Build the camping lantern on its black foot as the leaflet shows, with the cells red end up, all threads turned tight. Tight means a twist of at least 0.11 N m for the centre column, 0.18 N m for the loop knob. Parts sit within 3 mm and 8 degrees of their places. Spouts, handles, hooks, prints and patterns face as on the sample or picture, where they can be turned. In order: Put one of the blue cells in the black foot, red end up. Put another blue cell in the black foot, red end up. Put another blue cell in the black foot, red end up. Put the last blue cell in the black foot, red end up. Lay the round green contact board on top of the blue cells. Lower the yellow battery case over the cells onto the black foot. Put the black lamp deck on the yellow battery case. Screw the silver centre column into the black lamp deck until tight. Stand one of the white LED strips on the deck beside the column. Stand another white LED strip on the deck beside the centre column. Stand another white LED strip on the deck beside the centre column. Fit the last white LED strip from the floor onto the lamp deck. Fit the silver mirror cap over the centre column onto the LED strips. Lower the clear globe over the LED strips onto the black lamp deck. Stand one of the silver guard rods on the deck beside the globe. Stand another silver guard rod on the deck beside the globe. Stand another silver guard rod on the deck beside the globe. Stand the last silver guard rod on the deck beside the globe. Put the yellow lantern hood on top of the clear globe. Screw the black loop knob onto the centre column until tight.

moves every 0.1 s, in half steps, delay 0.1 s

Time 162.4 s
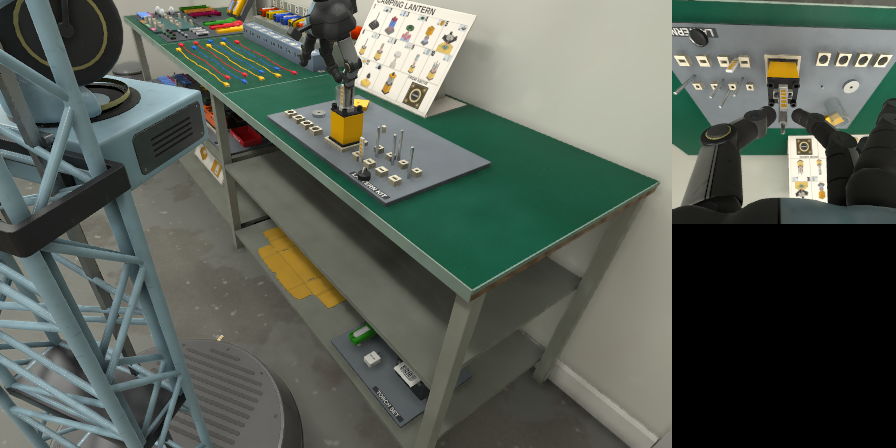C537 R502573493523596518448497586020t500477676i530624657m500521678r470621660e447415423

R504428496498550504500
R505444492495568506500
R510464485495582508500r500501499e483500510
R512484481497588510500
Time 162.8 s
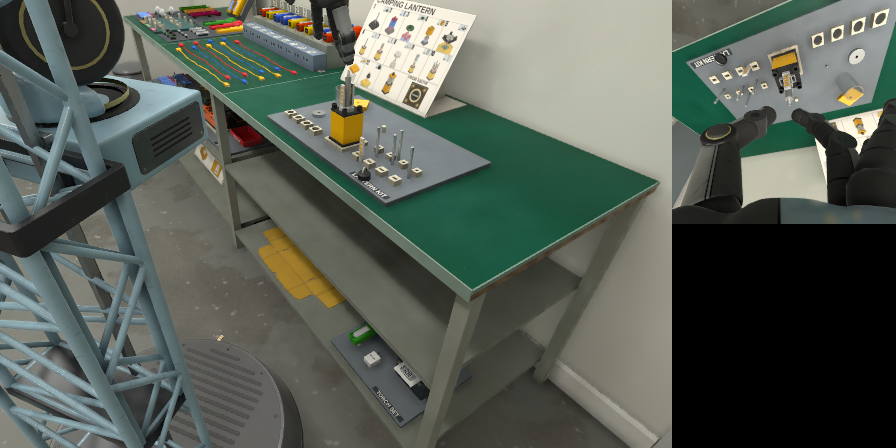C537 R503561491524597505491497600020t500477676i530625657m500521678r470625657e439412421

R516502478499590510500
R516514478499590508500
R515524473499590508500
R515530473503590508500
